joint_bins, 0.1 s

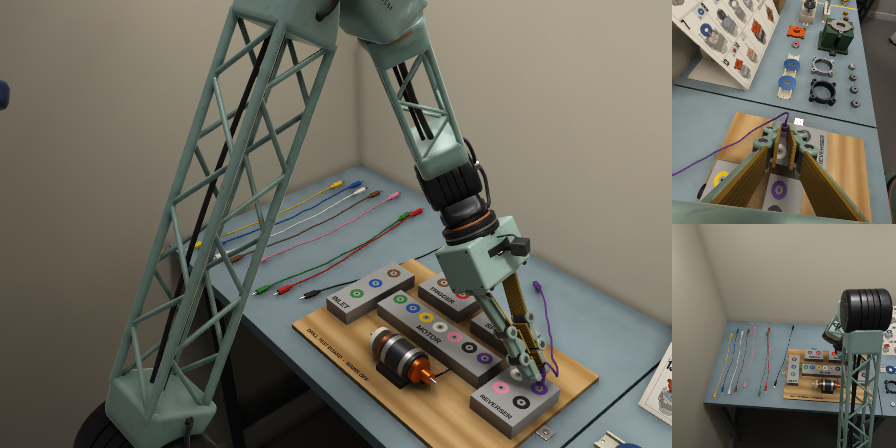R joints 85 26 128 -57 41 139, -105 -594 87, -55 -6 -83, -9 100 -2, 11. Torso joints 28. Camera -551 133 897, 67 -51 -55, -62 -78 -4

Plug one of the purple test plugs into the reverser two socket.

128 128 128 128 128 128 0 128
